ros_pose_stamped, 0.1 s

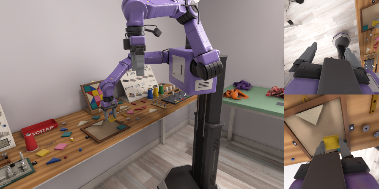R 575 -33 72, -1 -1 -100, -90 -44 1, 48. L 450 364 450, 0 0 -100, 0 -100 0, 94. Base. Camera 564 1005 577, -18 -93 -33, -98 21 -5
right_pose: {position: {x: 0.5746, y: -0.0334, z: 0.0724}, orientation: {x: 0.850, y: -0.527, z: -0.002, w: 0.005}}
right_gripper: {position: 0.0482}
left_pose: {position: {x: 0.4497, y: 0.3637, z: 0.4499}, orientation: {x: -1.000, y: 0.000, z: 0.000, w: 0.001}}
left_gripper: {position: 0.0940}
base: {forward: 0.0000, left: 0.0000, turn_left: 0.000}

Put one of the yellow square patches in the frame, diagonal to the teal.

right_pose: {position: {x: 0.5816, y: -0.0137, z: 0.0640}, orientation: {x: 0.873, y: -0.487, z: 0.001, w: 0.002}}
right_gripper: {position: 0.0404}
left_pose: {position: {x: 0.4496, y: 0.3634, z: 0.4500}, orientation: {x: -1.000, y: 0.000, z: 0.000, w: 0.000}}
